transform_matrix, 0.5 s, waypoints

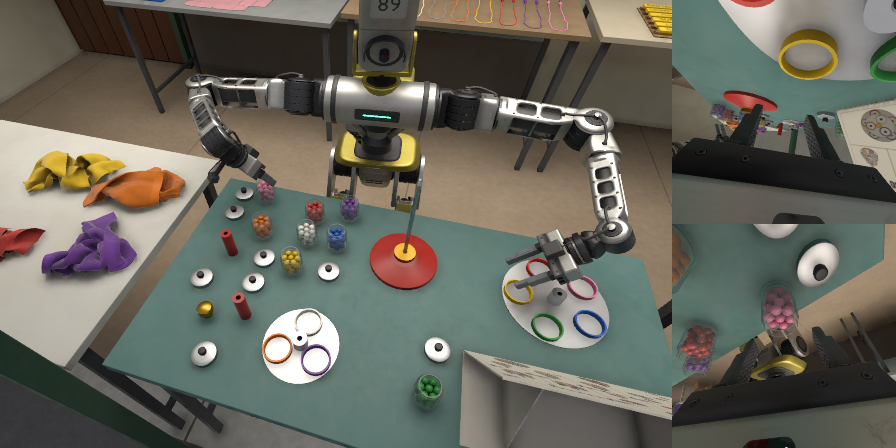R 201 -316 97, -42 27 -87, -53 -85 0, 76. L 414 375 81, 14 -75 -64, 98 18 0, 58. Base. Camera 967 53 832, -64 -13 -76, -18 98 -2
right matrix: 0.737 -0.527 -0.424 0.201 -0.455 -0.850 0.265 -0.316 -0.500 -0.003 -0.866 0.097; gripper: 0.076
left matrix: -0.113 0.984 0.136 0.414 0.633 0.177 -0.754 0.375 -0.766 0.001 -0.643 0.081; gripper: 0.058
base: 0.000 0.000 0.000

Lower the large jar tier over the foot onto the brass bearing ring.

right matrix: 0.737 -0.527 -0.424 0.200 -0.455 -0.850 0.265 -0.316 -0.500 -0.003 -0.866 0.097
left matrix: -0.367 0.826 0.428 0.423 0.532 0.564 -0.632 0.492 -0.763 -0.004 -0.646 0.062
